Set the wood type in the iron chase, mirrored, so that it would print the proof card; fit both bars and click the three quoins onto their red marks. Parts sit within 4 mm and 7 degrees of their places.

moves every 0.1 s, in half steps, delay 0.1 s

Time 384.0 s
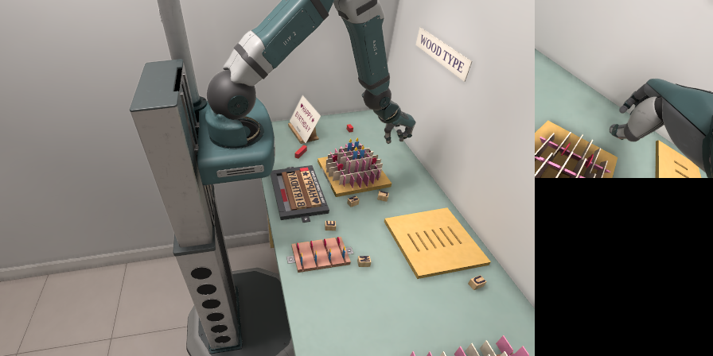C541 R601667487500598518599498514016t516525624i516568625m506544574e537538456

R486504595510492499500t500499500i500501500m499500500
R481506600512492502500t499500500i500501500
R477508600512492502500m500500501
R473510599512492502500
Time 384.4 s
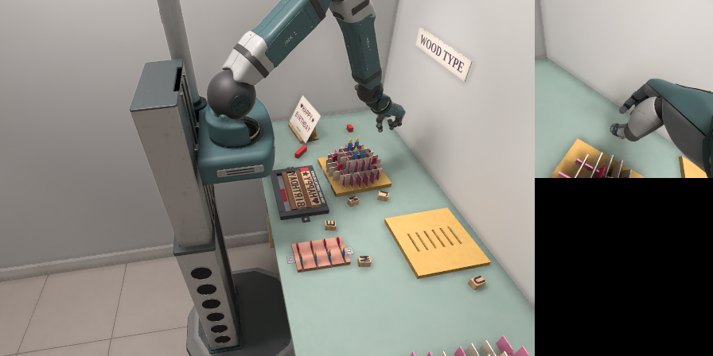C541 R599668504499597524598497519015t515526624i516567625m506544574e536541464

R469512599512492502500
R465516598512492502500
R464520594512492502500
R460526592512492504500
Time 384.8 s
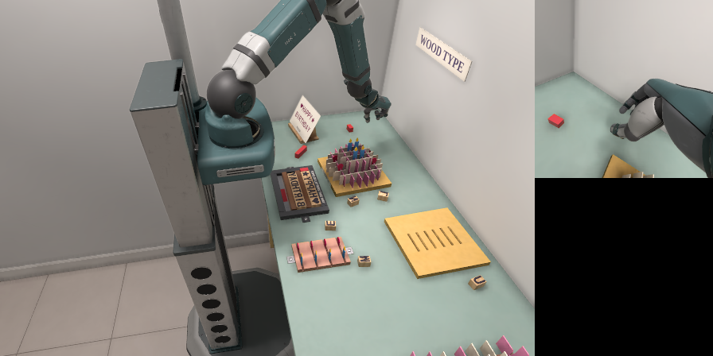C541 R592671528496595532597496525015t515526624i516567625m506544574e534546474

R456534587512492504500
R457542581510494503500
R461554569510494503500
R467562554508496501500
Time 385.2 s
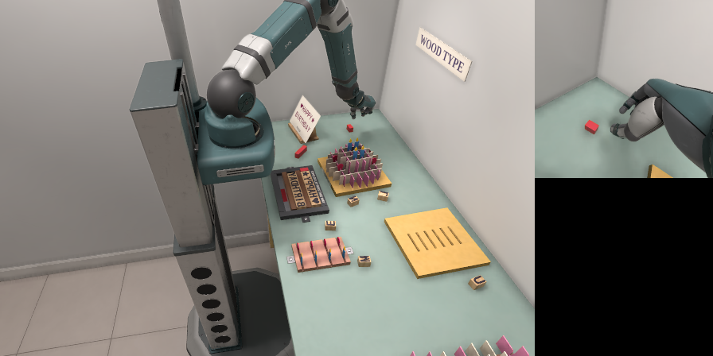C541 R584678544492592538596496529015t515526624i516567625m506544574e532554485

R479556534504496501500
R490538515502498500500
R497520504
hold
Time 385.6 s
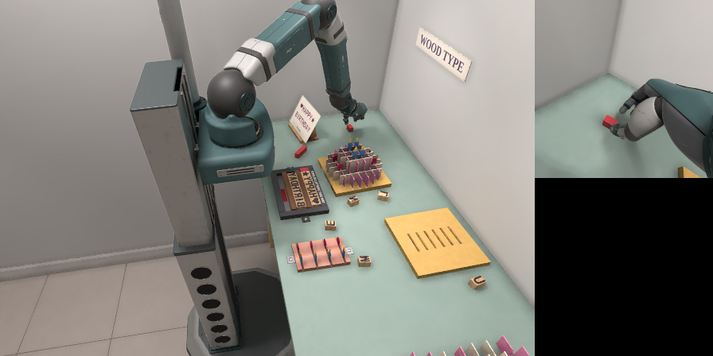C541 R579690552490591541595496531015t515526624i516567625m506544574e532564491

hold
hold
R501506508
R504514519
R506528519500498500500
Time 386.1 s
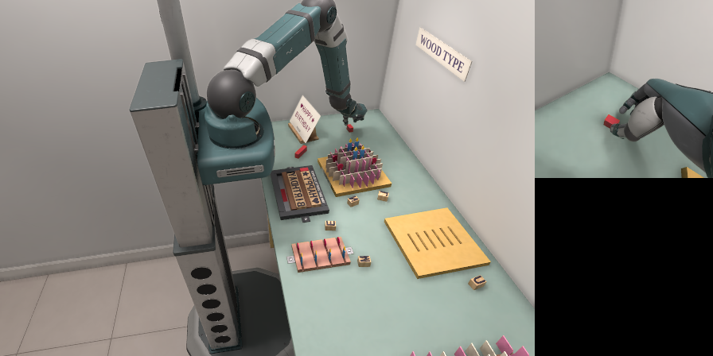C541 R579691554490591541595496532015t515526624i516567625m506544574e532566492

R504536515t501505500i500496500
R501532506
R500520502t500504500i500496500
R500508500
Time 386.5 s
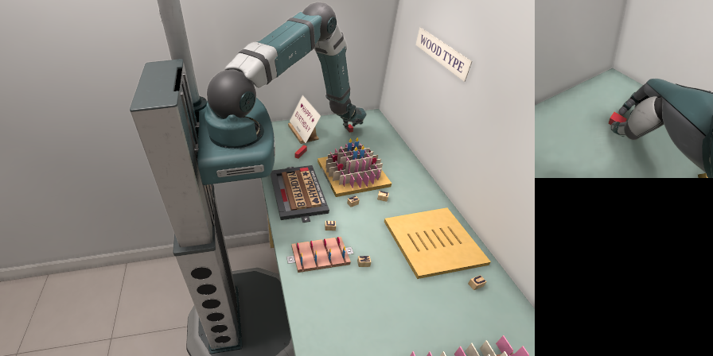C541 R580697556490591541595496532009t515530624i516564625m506544574e532573494

Rt501507498i501492498m500500498
Rt500502499i500497499m500500499
Rt501508498i501492498m500500498
Rt501514496i502486495m500500497
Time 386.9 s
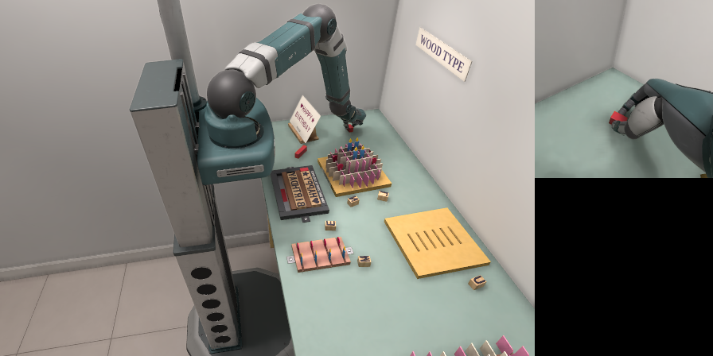C541 R580698556490591541595496532006t515532624i516561625m506544573e533574494

Rt501516495i502484494
Rt501516495m500500497
Rm500500497
Rt502515495m500500497
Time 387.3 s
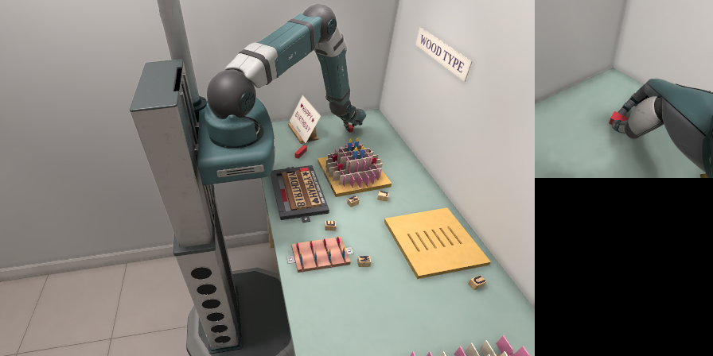C541 R580698556490591541595496532004t515533624i516560625m506544570e533574494

R500502500t502514496i502486496m500500497
R500504500t502513496i502488496m500500497
R500504500494494499500t501511496i502489496m500500497
R500502502488488496500t501508498i501492497m500500497
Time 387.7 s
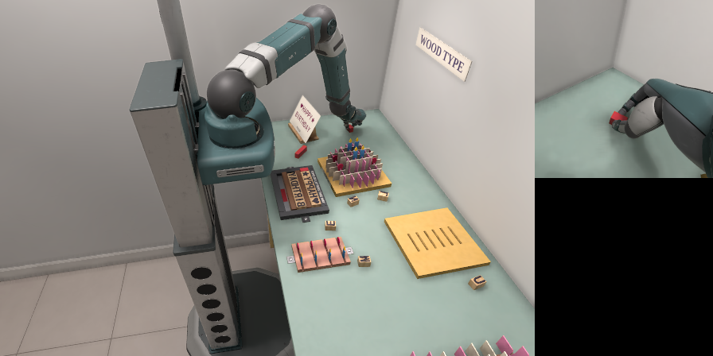C541 R580698556490591540594496533004t515533624i516560625m507544566e533574494

R499502504483480492500t500506498i501494498
R499502504477474489500t500508498i501492498m500501498
R497502504475472489500t501511497i502489497
R497502504477470487500t500512496i502487496
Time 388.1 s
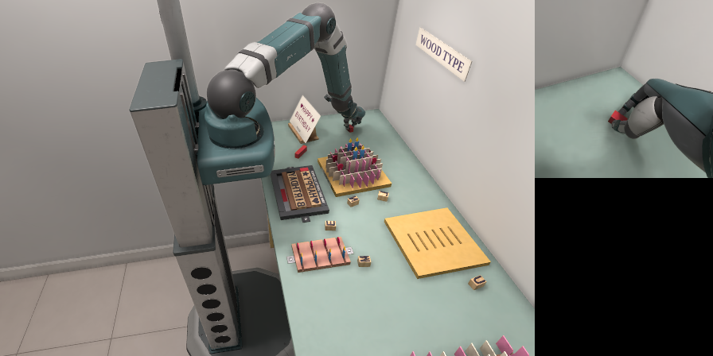C541 R580698557491596526588496547005t516533624i516560625m507545563e532573494

R497504504480470485500t500511497i502488496
R497504504480470485500t500509498i502490497
R497504504480468485500t499508498i501491497
R496504503482468484500t499507498i501492498
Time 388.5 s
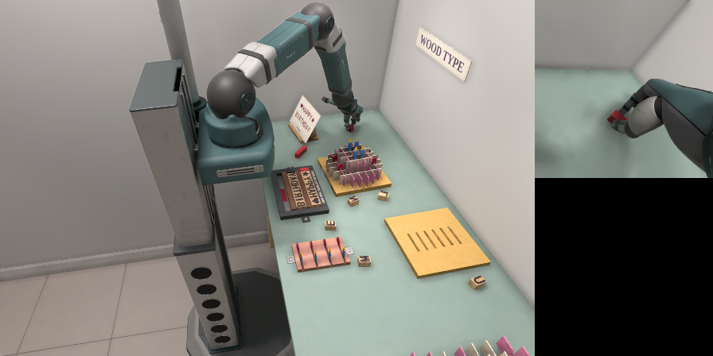C541 R580698557497599510575496566005t516533624i516560625m507545563e531573495

R496504501482468482500t499506498i501494498
R496504501484468482500t499504499i501495499
R496504501484468482500t499503499i501496499m500500501
R494504501486468480500t499504499i500495499m500499502
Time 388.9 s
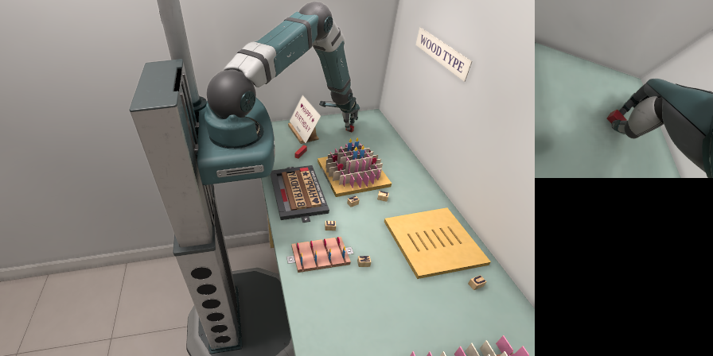C541 R580698557509600499557496582006t516533624i516561625m507545563e530573496

R494504501489468478500
R494504499489470478500
R496506499489470476500t500503500i501496499m500500501
R496506499491470475500t500501500i501497499m500500502
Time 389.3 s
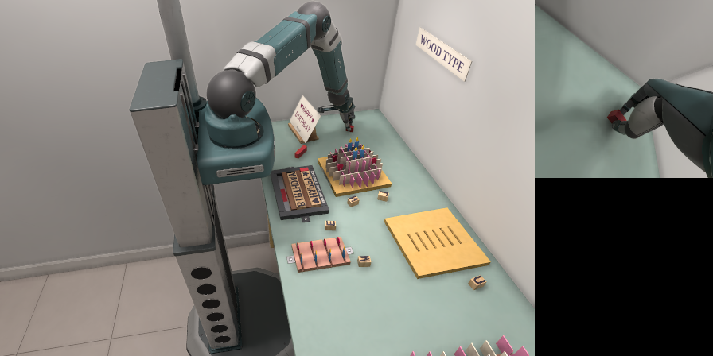C541 R579699557523597494539496592005t515533624i515561625m507544564e529573497

R494504499491470475500i500498499m500500503
R497510496494472469500t501501499i500499499m500500503
R506514489499472464500m500500503
R512520481503472458500t500503499i500497499m500500503
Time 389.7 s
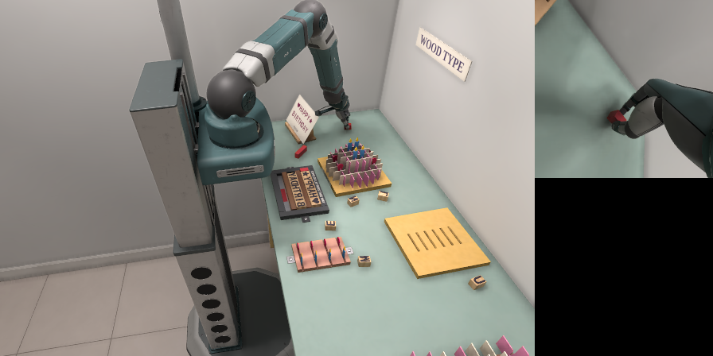C541 R576697559539592493517501599006t515531624i516561625m507544567e527572498

R521526477508474453500t501507498i501493498m500500501
R523542461506476452500t501513496i502487496m500500499
R524564441502480456500t502517495i503484495m500500497
R524582424499486462500
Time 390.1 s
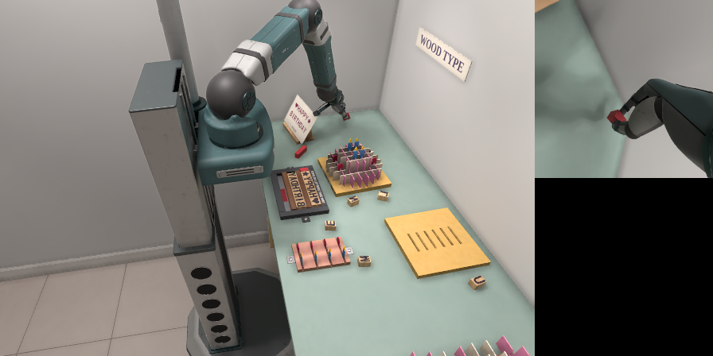C541 R575689567558581505498496600004t515533623i516560625m507544568e524569500

R525598417498494471500m500500497
Rt501513496i501487495m500500497
Rt501509497i501490496
Rt501506499i501493498m500501498
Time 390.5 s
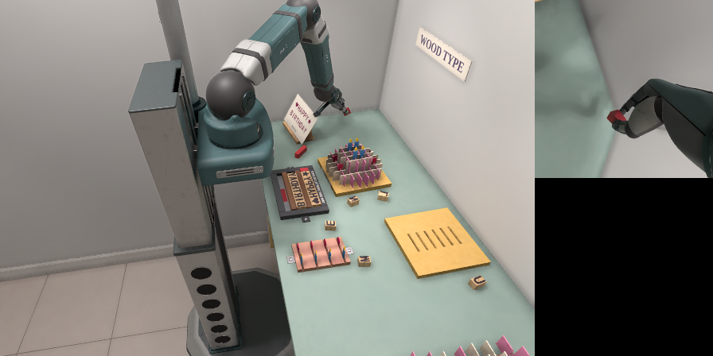C541 R575685568565575510492494599004t515533624i516560625m507544565e522568500

R501504504500500500500t501505499i501494499
R501504506
hold
Rt501508498i501492497
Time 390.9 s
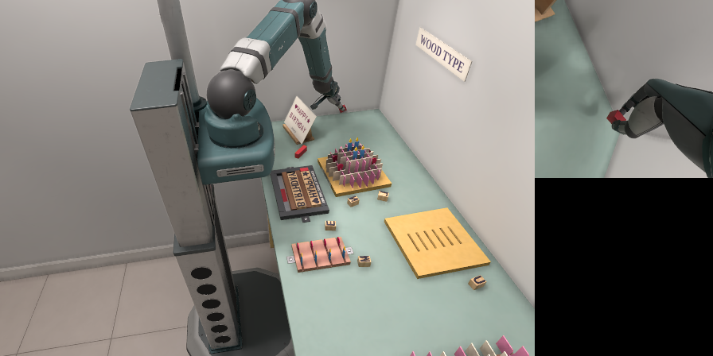C541 R571686571560580505491501600006t515532624i516560625m507545563e520565501

hold
R510498497t500506499i500494499
R508492501t500505499i500496499m500500501
R512484498503502496500t500504499i500497499m499499503
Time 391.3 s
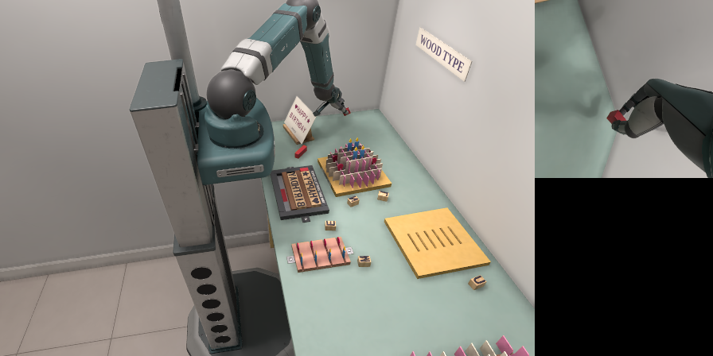C541 R575685569564576509492495600006t515532624i515560626m507545563e522567500

R518468498t500503499m499499504
R516452500502504498500t500502499m500499504
R498436500500502502500t500502500i500497500m500500504
R476428497499500504500
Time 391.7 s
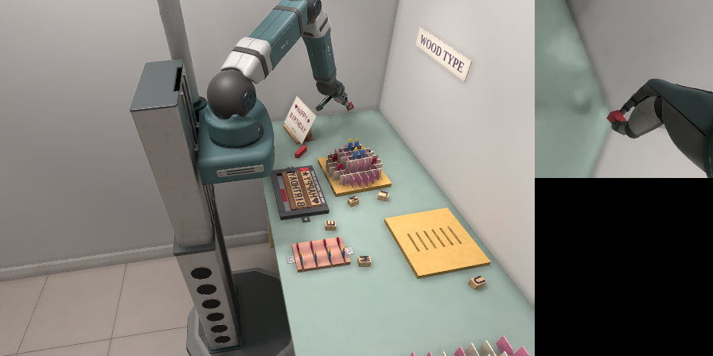C541 R578678569565575509493494600006t515532624i515560625m506544567e522563498

R452432494501498506500m500500503
R435442491501496508500i500498499
R421458490501496508500t500502499m500500502
R415468489501496510500
